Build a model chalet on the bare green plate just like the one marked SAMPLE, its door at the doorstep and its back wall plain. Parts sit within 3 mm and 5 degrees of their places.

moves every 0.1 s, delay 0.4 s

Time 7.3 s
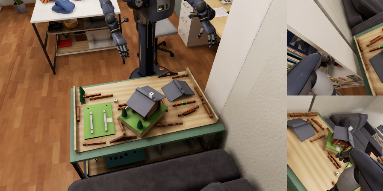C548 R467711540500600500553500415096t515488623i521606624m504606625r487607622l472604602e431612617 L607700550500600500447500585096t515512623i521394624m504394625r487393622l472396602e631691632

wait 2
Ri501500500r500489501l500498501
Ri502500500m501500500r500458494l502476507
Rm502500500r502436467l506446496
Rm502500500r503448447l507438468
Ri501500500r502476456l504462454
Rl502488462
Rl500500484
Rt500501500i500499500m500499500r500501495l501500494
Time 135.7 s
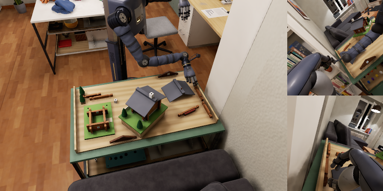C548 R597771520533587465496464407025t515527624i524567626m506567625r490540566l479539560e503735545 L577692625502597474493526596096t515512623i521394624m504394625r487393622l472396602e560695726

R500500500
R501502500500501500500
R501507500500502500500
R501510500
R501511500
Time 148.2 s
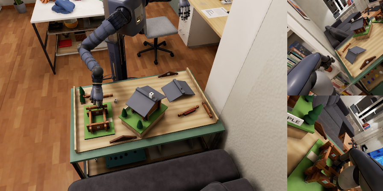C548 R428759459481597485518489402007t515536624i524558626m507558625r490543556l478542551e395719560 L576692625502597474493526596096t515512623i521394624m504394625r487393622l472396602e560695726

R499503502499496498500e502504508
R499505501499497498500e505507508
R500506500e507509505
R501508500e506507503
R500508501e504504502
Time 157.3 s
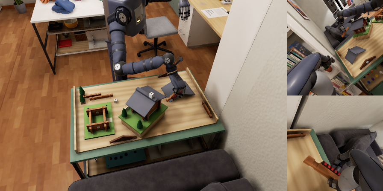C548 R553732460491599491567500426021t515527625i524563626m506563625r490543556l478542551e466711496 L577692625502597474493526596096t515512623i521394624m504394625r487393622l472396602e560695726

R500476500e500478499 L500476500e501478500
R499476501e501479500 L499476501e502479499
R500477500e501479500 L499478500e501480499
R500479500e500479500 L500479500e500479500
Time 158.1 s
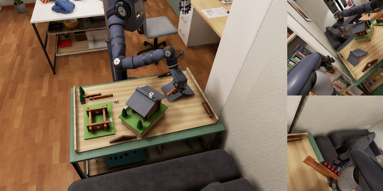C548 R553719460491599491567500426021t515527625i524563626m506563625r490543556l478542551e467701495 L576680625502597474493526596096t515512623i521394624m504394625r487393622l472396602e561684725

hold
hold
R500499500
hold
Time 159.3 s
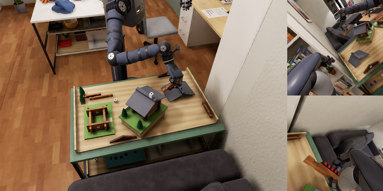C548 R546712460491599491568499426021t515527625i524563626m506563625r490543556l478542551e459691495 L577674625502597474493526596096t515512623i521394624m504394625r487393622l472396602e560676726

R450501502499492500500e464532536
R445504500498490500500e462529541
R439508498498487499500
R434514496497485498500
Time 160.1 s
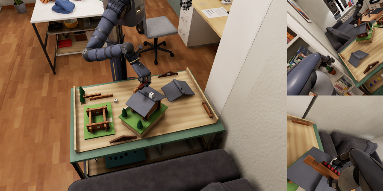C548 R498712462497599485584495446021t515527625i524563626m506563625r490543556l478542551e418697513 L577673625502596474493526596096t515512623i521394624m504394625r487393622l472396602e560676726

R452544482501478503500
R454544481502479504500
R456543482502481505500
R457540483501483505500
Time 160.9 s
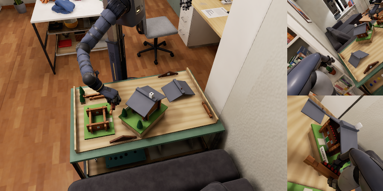C548 R453744451505599487600495501021t515527625i524563626m506563625r490543556l478542551e404698529 L577673625502596474493526596096t515512623i521394624m504394625r487393622l472396602e560676726

R492506498
R498502500
R500500501499499500500
hold
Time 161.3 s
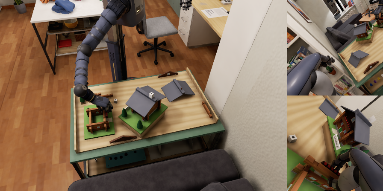C548 R441755446505599488599497516021t515527625i524563626m506563625r490543556l478542551e408695521 L577673625502596474493526596096t515512623i521394624m504394625r487393622l472396602e560676726

R500500500500500500500
hold
R501501500501499502500
R503503501502498503500
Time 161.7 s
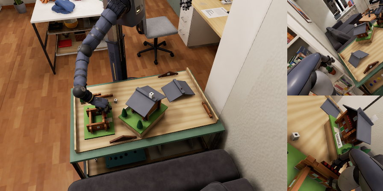C548 R439756446505599487598497518021t515527625i524563626m506563625r490543556l478542551e409695520 L577673625502597474493526596096t515512623i521394624m504394625r487393622l472396602e560676726

R503505501
R501507501
R500508500
R500508500
R500507500
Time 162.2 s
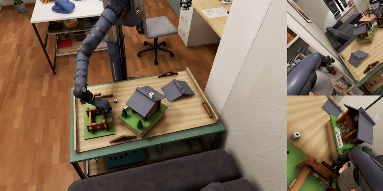C548 R440757446503599489598499519021t515527625i524563626m506563625r490543556l478542551e409695519 L577673625502597474493526596096t515512623i521394624m504394625r487393622l472396602e560676726

R499505501
R500502500
hold
hold
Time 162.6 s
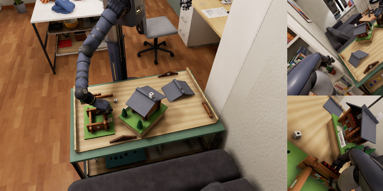C548 R440761446503599489598500519021t515527625i524563626m506563625r490543556l478542551e411696519 L577673625502597474493526596096t515512623i521394624m504394625r487393622l472396602e560676726

hold
R500500500t501510498i499494499m500496499
Rt499500500i500499500m500499500
R500499500t500498500i500501500m500501500
Rt500498500i500503500m500503500
R500499500t500497500i500504500m500504500
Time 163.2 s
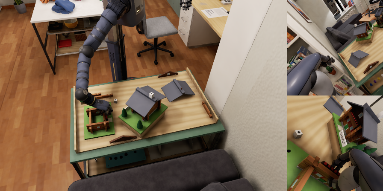C548 R440762446502599489598500519021t515527625i524563626m506563625r490543556l478542551e411696519 L577673625502596474493526596096t515512623i521394624m504394625r487393622l472396602e560676726

R500497500t500501500i500500499m500500499
R500492501i500502500m500500499r500499502l500499501
R500488501t500503500i500501500r500498504l500499503
R499487504501503500500r500499503l501498505
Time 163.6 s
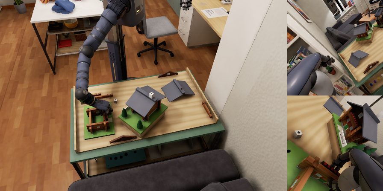C548 R440762446502599489598500519025t515525625i524565626m506565626r490543556l478542551e411696519 L577673625502597474493526596096t515512623i521394624m504394625r487393622l472396602e560676726

R499488509501507500500i500500499r500499506l501497504
R497488519501513500500i500499499r500499505l501499504
R496487528501519501500t500501499r500500504l500499504
R494489536502525501500r500500502l500500503
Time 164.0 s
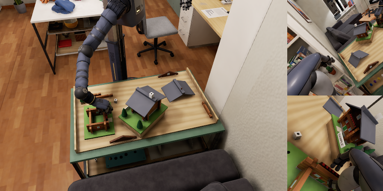C548 R440759447502599489598500519026t515525625i524567626m506566625r490542558l478541552e410695519 L577673625502597474493526596096t515512623i521394624m504394625r487393622l472396602e560676726

R493491541502529500500r500500502
R493498541502531500500
R493505539502531500500
R492512537502531499500
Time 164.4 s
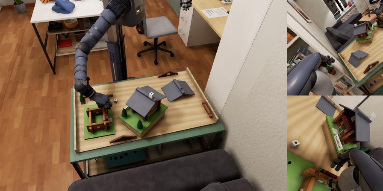C548 R439754452500600490600500505025t515527625i524566625m506566625r490541563l479539557e402697531 L577673625502597474493526596096t515512623i521394624m504394625r487393622l472396602e560676726

R492516535502531498500
R491520534502531498500
R491522532501531498500
R491523531500530498500e526512550
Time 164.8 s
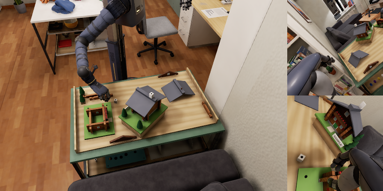C548 R436752472495600495590502457024t515527624i524566625m506566625r490541565l478539559e396701558 L577673625502597474493526596096t515512623i521394624m504394625r487393622l472396602e560676726

R490522529500528498500e518502543
R491520524500524498500e512497533
R492517519500519498500e512498524
R495514513500513499500e510499516
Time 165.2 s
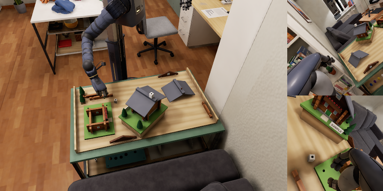C548 R432760486497600499561501421024t515527624i524566625m506566625r490541565l478539559e403707582 L576673625502597474493526596096t515512623i521394624m504394625r487393622l472396602e560676726

R498510509500508499500e506499510
R499506505e503500505
R499502502501501500500e501500501
Re500500499
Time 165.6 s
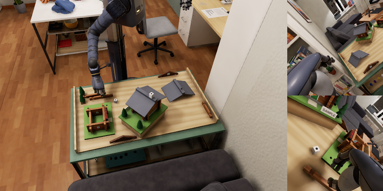C548 R428769497499600499529500404024t515527624i524566625m506566625r490541565l478539559e410707597 L577673625502597474493526596096t515512623i521394624m504394625r487393622l472396602e560676726

hold
R500501500
R501506500e495497498
R501512501e491495496
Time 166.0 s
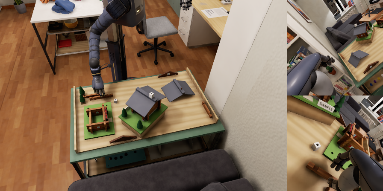C548 R428772500500600500522500402024t515527624i524566625m506566625r490541565l478539559e412707600 L577673625502597474493526596096t515512623i521394624m504394625r487393622l472396602e560676726

R500515501e489494494
R500515500t500503500i500496500m500497500e489494493
R500511500t500504500i500495500m500496500e491495494
R500507500i500495500e494497496
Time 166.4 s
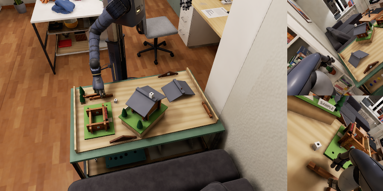C548 R428773500500600500522500402024t515527624i524566625m506566625r490541565l478539559e411706600 L577673625502596474493526596096t515512623i521394624m504394625r487393622l472396602e560676726

R500504500t500503500i500495500m500496500e497498498
R500501500t500503500i500495500m500496500e499499499
R500500500500500501500t500503500i500495500
Rt500503500m500496500
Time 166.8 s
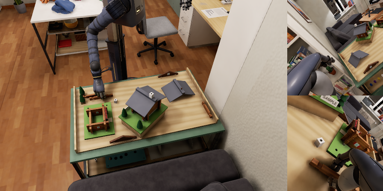C548 R428779500500600500522500402018t515530624i524563625m506563625r490541565l478539559e407704597 L577673625502597474493526596096t515512623i521394624m504394625r487393622l472396602e560676726

Rt500499500i500499499m500501500
R500499500t500506498i499496498m500499499
R500491500t501512496i498494498m500496498r500500497l501500498e491492499
R500483499t502517494i498492497m500493497e484486497
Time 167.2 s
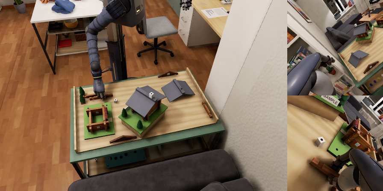C548 R428779500499600500522500402011t515533624i524558626m506559625r490541565l478539559e406704596 L577673625502596474493526596096t515512623i521394624m504394625r487393622l472396602e560676726

R499477493500504499500t502515495l501501497e485487493
R498474484500509499500i499491497r500500497e489494488
R496467472502517499500i499492497l501500498e494504480
R494462463504523498500r500500497l500500498e500514470
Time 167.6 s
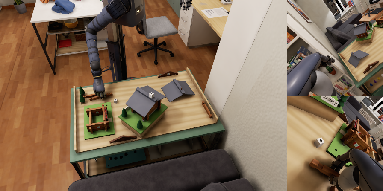C548 R428778500499600500521500402009t515534624i524557625m506559624r490541565l479539559e405703596 L577673625502597474493526596096t515512623i521394624m504394625r487393622l472396602e560676726

R493463457505528497500r500500497l500500498e506520460
R492468455506530495500e509523451
R491475455505531495500r500501497l500501498e513522447
R491482455504531496500e517520446
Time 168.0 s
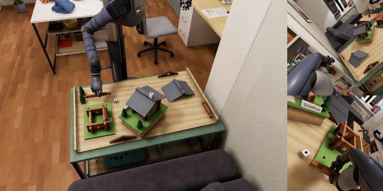C548 R427764491501600502503502400007t515535623i524556625m506558624r490541561l479540555e400700591 L577673625502596474493526596096t515512623i521394624m504394625r487393622l472396602e560676726

R492489456502531499500e521517447
R493494457500531502500r499501499l500501499e528517448
R493499459499531506500e532514450
R494502461499531508500e531507450
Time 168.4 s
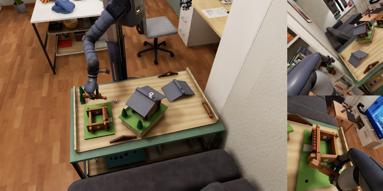C548 R423752473510599507460510409007t515535623i524556625m506558624r491541558l479540553e404709572 L577673625502596474493526596096t515512623i521394624m504394625r487393622l472396602e560676726

R495505464499529509500e529501451
R495508467500528509500e528497453
R495510473501524507500e525494458
R496510478501520505500
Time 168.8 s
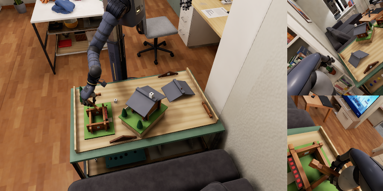C548 R420750454509600502423508436007t515535623i524556625m506558624r490542556l478542552e414716549 L577673625502596474493526596096t515512623i521394624m504394625r487393622l472396602e560676726

R498510484500514503500
R499508489500508501500
R499505494
hold
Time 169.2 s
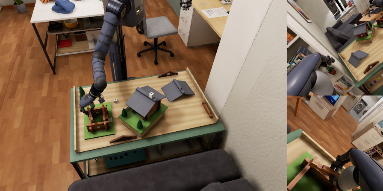C548 R417753441499600501404499471007t515535623i524556625m506558624r490542556l478542552e426715529 L577673625502596474493526596096t515512623i521394624m504394625r487393622l472396602e560676726

hold
hold
Rt503515495m499493497r500501499l500500499
hold
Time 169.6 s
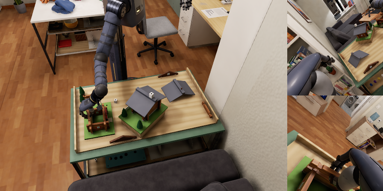C548 R416756437497600502402498481007t515535623i524556625m506558624r490542556l478542552e431713521 L577673625502597474493526596096t515512623i521394624m504394625r487393622l472396602e560676726

R500500501500503501500
R500501502500506501500
R501501501501506501500
R501500501501504501500
hold
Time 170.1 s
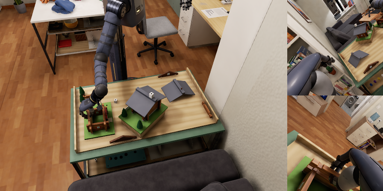C548 R416756437497600502402498481007t515535624i524556625m506558624r490543556l478542551e431713522 L577673625502597474493526596096t515512623i521394624m504394625r487393622l472396602e560676726

R500500500
hold
R500501500499498499500
R500502500499496499500
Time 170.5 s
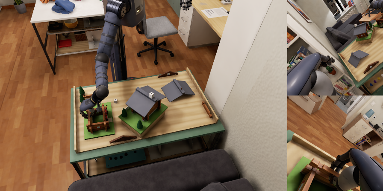C548 R416756438496600503401496488007t516535624i524556625m506557624r490543556l478542551e433712520 L577673625502597474493526596096t515512623i521394624m504394625r487393622l472396602e560676726

R499504500500496499500
R499506500
R500508500
R501509500
R500508500
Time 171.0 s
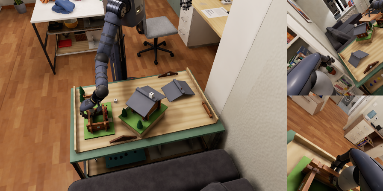C548 R416757437497600502401497486007t516535624i524556625m506557624r490543556l478542551e433713521 L577673625502597474493526596096t515512623i521394624m504394625r487393622l472396602e560676726

R500506500
R500504500
hold
hold
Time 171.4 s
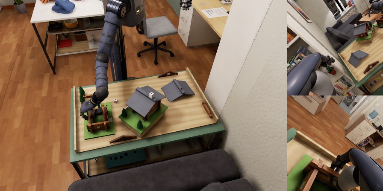C548 R416760437497600502401498484007t516535624i524556625m506557624r490543556l478542551e433713521 L577673625502597474493526596096t515512623i521394624m504394625r487393622l472396602e560676726

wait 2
R500500500t501508498i499496499m500497499
R501499500t501500500i500499500m500499500
Rt500498500i500502500m500502500
R500499500t500497500i500503500m500503500
R500498500t500497500i500504500m500504500
R500497500t500495500i500507500m500505500r500499502l500499501
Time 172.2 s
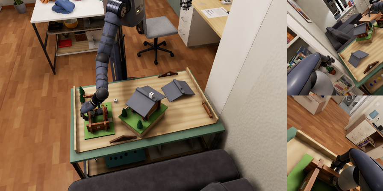C548 R416762437497600502401497484008t516534624i524556625m506557624r490543556l478542551e433713521 L577673625502597474493526596096t515512623i521394624m504394625r487393622l472396602e560676726

R500493500t500497500i500506500m500505500r500497503l501497503
R499488502500499500500t500498500r500498506l501498505
R498485508500494499500i500502500m500502501r500499504
R496485516500487498500r500500503
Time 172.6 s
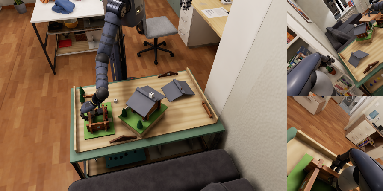C548 R417761437497600502401498484014t515531624i524560625m506560624r490543556l478542551e433713521 L577673625502597474493526596096t515512623i521394624m504394625r487393622l472396602e560676726

R492484524502480495500r500500502l500501503e470505534
R489484531504475492500t500499500m501501500r500500502e465501539
R488486533506472490500r500500502
R488490532508470489500r500500502l500500501
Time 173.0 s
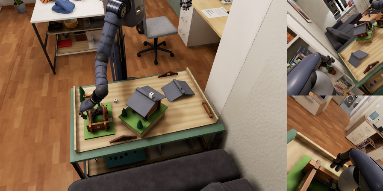C548 R416757439498600502402498480022t515528624i524565625m506565625r490540561l478539555e431714523 L577673625502597474493526596096t515512623i521394624m504394625r487393622l472396602e560676726

R490495531509469491500r500500502
R492499532508469493500r500500502
R494504535503469497500l501500501
R495509538498468500500
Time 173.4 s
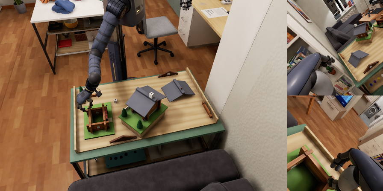C548 R413750451507599508415510448024t515527624i524566625m506566625r490540563l478540558e418715539 L577673625502597474493526596096t515512623i521394624m504394625r487393622l472396602e560676726

R497516543493468502500l501499501
R499521546489469501500
R500528550487471500500e498484575
R501533551488472499500e488467566
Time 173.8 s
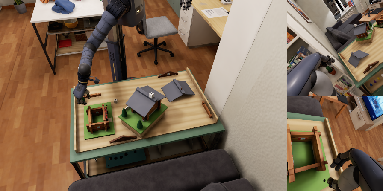C548 R409750466509597521449523417024t515527624i524566625m507567625r490540566l478540559e408712555 L577673625502597474493526596096t515512623i521394624m504394625r487393622l472396602e560676726

R502532546491476498500e477456545
R501528537495482498500e473454522
R500522527498488499500e477463506
R500515518500492499500
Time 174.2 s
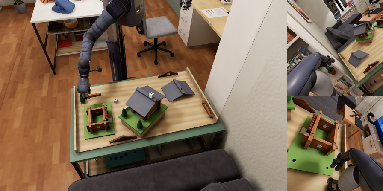C548 R409758485499600509492509401024t515527624i524566625m507567625r490540566l479539560e404707584 L577673625502597474493526596096t515512623i521394624m504394625r487393622l472396602e560676726

R501508509500496499500
hold
hold
hold
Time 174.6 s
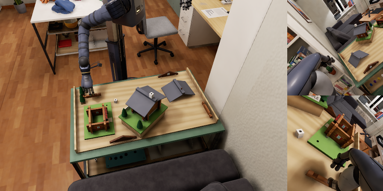C548 R409770501499600500520500402024t515527624i524566625m507567625r490540566l479539560e395690596 L576673625502596474493526596096t515512623i521394624m504394625r487393622l472396602e560676726

R500507501501500500500
R501513502
R501515501
R501515500t500503500i500496500m500496500
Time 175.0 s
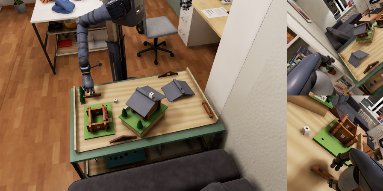C548 R409772503500600499524499403024t515527624i524566625m507567625r490540566l479539560e393687596 L577673625502596474493526596096t515512623i521394624m504394625r487393622l472396602e560676726

R501512500m500495500
R500507500t500503500i500495500m500495500
R500503500t500503500i500495500m500495500
Ri500495500m500495500
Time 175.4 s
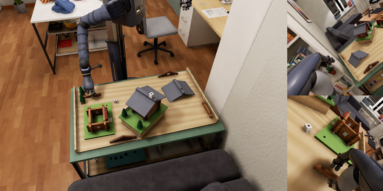C548 R410776504500600500524500403024t515527624i524566625m507567625r490540566l479539560e394689595 L577673625502597474493526596096t515512623i521394624m504394625r487393622l472396602e560676726

Rt499503500i499495500m500495500
Rt499503501
Rt500501501
Rt501505499i500497499m499497499l500500499
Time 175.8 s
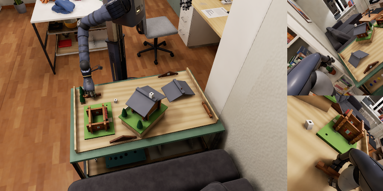C548 R410779504500600500524500403015t516531624i524561625m507561625r490540566l479539560e394691594 L577673625502597474493526596096t515512623i521394624m504394625r487393622l472396602e560676726

Rt502512496i499495498m499494497r500500497l500500498
Rt502516494i499493497m499492496l501500497
Rr500500497
Rt501517494i498490497m499491496r500500497l501501497
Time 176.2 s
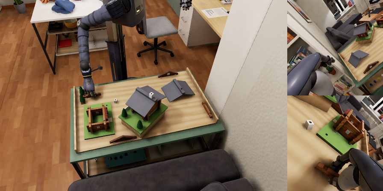C548 R410779504500600500524500403010t515532625i524557626m507557626r490540566l479539560e395691594 L577673625502597474493526596096t515512623i521394624m504394625r487393622l472396602e560676726

Rr500500497
Rl500500498
R500495500r500500497l500500498
R500486500
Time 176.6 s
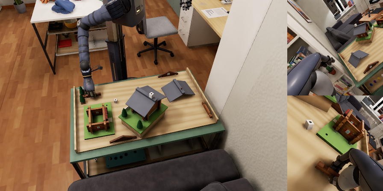C548 R410780504500600500524500403007t515534624i524556625m506556625r490540563l479539557e395691594 L577673625502597474493526596096t515512623i521394624m504394625r487393622l472396602e560676726

R505480500r500501497l500501498e496490505
R513478499e495490502
R522475493e497496499
R529467484r500501499l500501499
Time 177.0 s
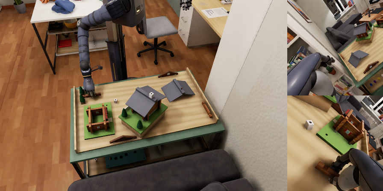C548 R410779504500600500524500403007t515534624i523556626m505556625r490540560l479540554e394690595 L577673625502597474493526596096t515512623i521394624m504394625r487393622l472396602e560676726

R528464470501501501500
R521465455502502502500
R515471443501502501500r499501499l500501499
R510477438498502500500e501519445
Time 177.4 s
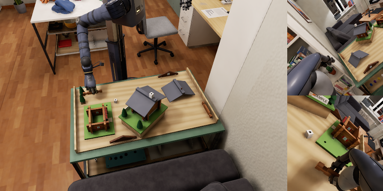C548 R415769503500600500524500403007t515534624i523556626m505556625r490541557l479541552e393687596 L577673625502596474493526596096t515512623i521394624m504394625r487393622l472396602e560676726

R508486441497502500500e511525452
R507495450497502500500e514521459
R506501462497501500500
R504505474
